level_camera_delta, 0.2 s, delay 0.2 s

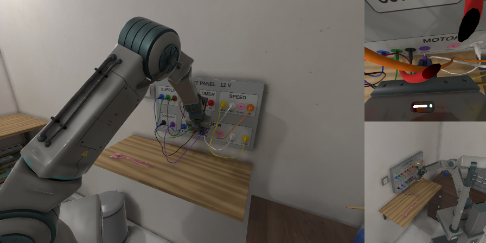R 105 328 770, 26 79 55, 90 1 -44, 10. Base. Camera 487, 1 34 94, 100 -2 0

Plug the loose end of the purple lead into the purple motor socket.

R509500518500500500490 B500500500
